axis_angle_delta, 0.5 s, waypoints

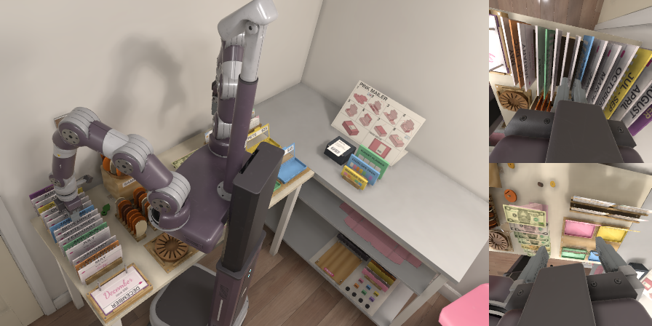R 207 -422 371, 0 1 -100, 1 -100 -1, 94. L 432 253 193, 0 0 -100, 94 -33 0, 12. Base. Camera -369 819 1434, 22 -67 -71, -89 -44 13

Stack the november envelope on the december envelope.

right position: 0.0 0.0 0.0
left position: 0.0 -0.2 -3.3
